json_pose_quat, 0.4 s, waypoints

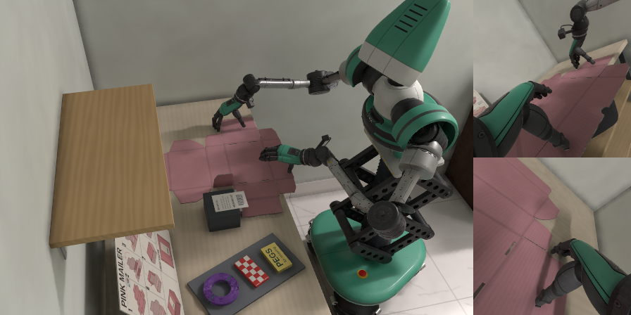R 576 -349 19, -8 0 -100, 99 -11 -8, 96, tips 15 -12 123, 22 96 126, 4 106 125, -13 107 122, -28 104 102. L 454 -55 56, 33 -35 -88, -74 48 -47, 96, tips 15 13 123, 22 -106 124, 4 -106 125, -13 -107 122, -28 -104 102. Base. Camera 885 1206 1285, -16 -72 -67, -98 21 0
{"right": {"position": [0.576, -0.349, 0.019], "rotation": [0.024, -0.743, -0.668, 0.029], "gripper": 0.096, "thumb": [0.015, -0.012, 0.123], "index": [0.022, 0.096, 0.126], "middle": [0.004, 0.106, 0.125], "ring": [-0.013, 0.107, 0.122], "little": [-0.028, 0.104, 0.102]}, "left": {"position": [0.454, -0.055, 0.056], "rotation": [0.066, -0.449, 0.859, -0.238], "gripper": 0.096, "thumb": [0.015, 0.013, 0.123], "index": [0.022, -0.106, 0.124], "middle": [0.004, -0.106, 0.125], "ring": [-0.013, -0.107, 0.122], "little": [-0.028, -0.104, 0.102]}, "base": [0.000, 0.000, 0.000]}

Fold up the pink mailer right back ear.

{"right": {"position": [0.587, -0.351, 0.036], "rotation": [0.111, -0.812, -0.572, -0.035], "index": [0.021, 0.105, 0.124], "middle": [0.004, 0.107, 0.125]}, "left": {"position": [0.453, -0.054, 0.056], "rotation": [0.065, -0.446, 0.860, -0.238]}}
